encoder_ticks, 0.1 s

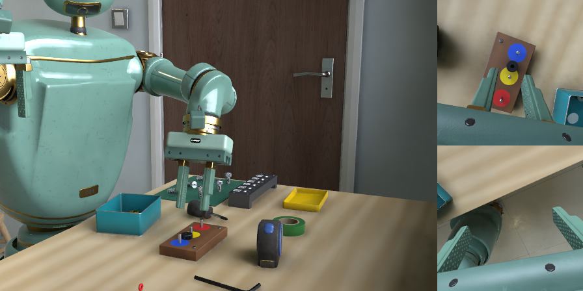R joints 22 135 -2 117 160 -89 44, 412 -394 244, 0 0 -100, 0 -100 0, 110. L joints 96 -10 -72 56 102 -96 19, 606 -145 77, 10 -33 -94, -95 -31 1, 33. Torso joints 168. Camera 1126 -809 334, -56 81 -18, 82 58 1
2302,3589,2029,3376,3867,1030,2552,110,3142,1939,1229,2682,3213,956,2262,33,168

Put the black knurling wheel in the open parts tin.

2302,3589,2030,3376,3867,1030,2552,110,3136,1939,1232,2679,3209,962,2237,33,168
